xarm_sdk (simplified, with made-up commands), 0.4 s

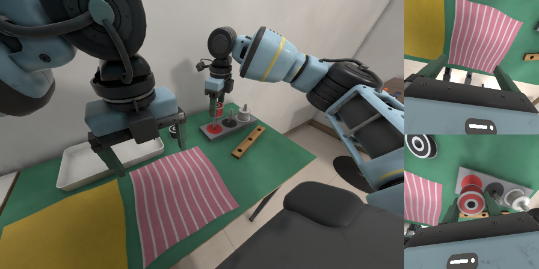R 584 -319 878, 0 1 -100, 48 -88 -1, 52. L 429 -50 938, 0 0 -100, 0 -100 0, 110. Base. Camera 235 -44 1146, 64 -39 -67, -52 -85 0
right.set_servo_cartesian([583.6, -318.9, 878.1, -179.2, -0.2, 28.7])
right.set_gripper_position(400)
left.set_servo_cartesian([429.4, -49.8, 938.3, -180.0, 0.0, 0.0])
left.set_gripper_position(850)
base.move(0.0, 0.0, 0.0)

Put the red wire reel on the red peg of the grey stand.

right.set_servo_cartesian([583.7, -318.9, 828.5, -179.2, -0.2, 28.7])
right.set_gripper_position(323)
left.set_servo_cartesian([429.3, -49.6, 938.4, -180.0, 0.0, 0.0])
